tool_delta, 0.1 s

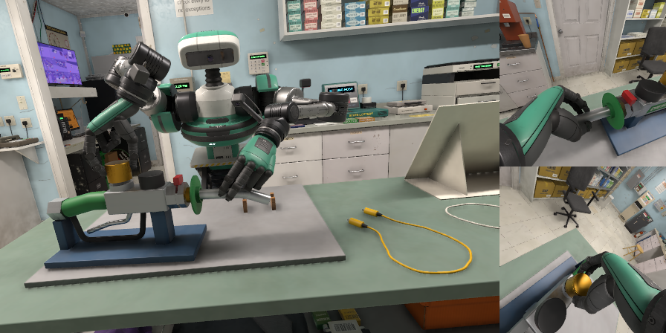R -285 125 564, 2 100 3, -96 3 -29, 39, tips 12 18 124, 25 72 125, 6 72 125, -10 43 56, -22 42 51. L -63 196 557, -60 80 -4, 3 7 100, 14, tips 16 -31 124, 24 -61 125, 7 -61 125, -10 -42 56, -22 -42 51. Base. Camera 329, -2 26 97, 100 9 0

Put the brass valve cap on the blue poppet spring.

R501501501501499528485t508531491i498488498m500488496r500500500l500500500 L500499501500500500486t503468486i497517494m499517492r500500500l501501501 B500500500
